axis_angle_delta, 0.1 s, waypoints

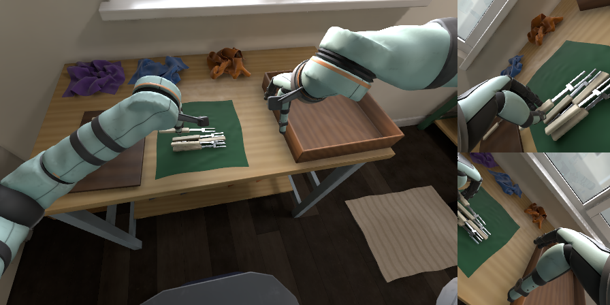R 488 -188 170, 0 0 -100, 100 0 0, 81, tips 13 -10 103, 18 89 104, 3 90 105. L 564 30 63, -1 0 -100, -100 3 1, 8, tips 13 -27 105, 18 -47 106, 4 -49 105. Base. Camera 201 -17 488, 52 -14 -84, -18 -98 5

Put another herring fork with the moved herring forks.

right position: 0.0 0.0 0.0; rotation: -0.32 -0.92 0.20 0.1
left position: -0.4 -2.4 -1.9; rotation: -0.07 -1.00 0.02 0.4; gripper: 0.0; thumb: 0.2 -1.8 -0.6; index: -0.1 1.2 -0.5; middle: 0.0 0.5 -0.2
base: -0.1 -0.1 0.0
